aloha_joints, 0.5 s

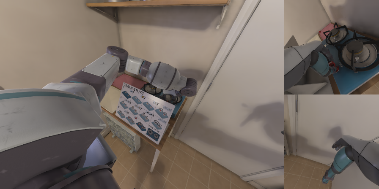R joints 87 64 -81 115 -126 68 -124, 673 -287 246, 0 0 -100, 100 0 0, 119, tips 21 -14 152, 30 130 154, 6 130 154. L joints 95 46 -105 106 65 -107 152, 618 291 130, 0 1 -100, 1 -100 -1, 22, tips 21 -38 153, 30 -79 154, 6 -81 154. Torso joints 560. Base. Head 45 42. Camera 99 60 687, 52 52 -67, 71 -71 0
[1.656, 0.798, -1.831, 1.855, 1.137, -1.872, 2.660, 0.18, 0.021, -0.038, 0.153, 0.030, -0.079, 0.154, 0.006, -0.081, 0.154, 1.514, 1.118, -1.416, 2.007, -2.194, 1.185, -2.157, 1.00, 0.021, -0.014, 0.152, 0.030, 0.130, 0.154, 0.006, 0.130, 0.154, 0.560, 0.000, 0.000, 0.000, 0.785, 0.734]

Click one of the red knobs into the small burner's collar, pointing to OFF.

[1.646, 0.798, -1.836, 1.851, 1.129, -1.858, 2.660, 0.06, 0.024, -0.056, 0.148, 0.030, -0.068, 0.151, 0.006, -0.073, 0.151, 1.512, 1.117, -1.417, 2.006, -2.194, 1.184, -2.156, 1.00, 0.021, -0.014, 0.152, 0.030, 0.130, 0.154, 0.006, 0.130, 0.155, 0.561, 0.000, 0.000, 0.000, 0.785, 0.734]
